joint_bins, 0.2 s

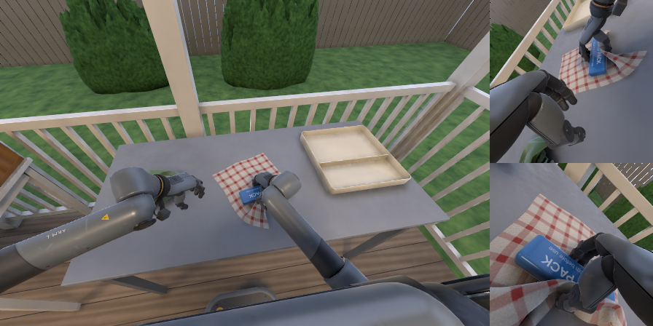R joints -3 17 -28 109 3 -62 18, 503 -133 821, 0 1 -100, 97 25 0, 60, tips 16 10 124, 27 87 125, 6 87 124, -16 86 121. L joints 20 70 -49 137 42 -50 26, 439 123 941, -1 0 -100, -70 71 0, 40, tips 17 -18 123, 26 -75 125, 6 -75 124, -15 -75 121. Torso joints 726. Base. Head -8 50. Camera 127 -11 1476, 64 -9 -77, -14 -99 0

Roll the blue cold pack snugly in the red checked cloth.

120 116 122 128 96 122 159 120 128 128 128 128 128 128 128 128 128 128 128 128 128 128 128 128 127 128 128 108 128 128 128 128 128 128 128 128 128 128 128 128 129 128 128 128 128 128
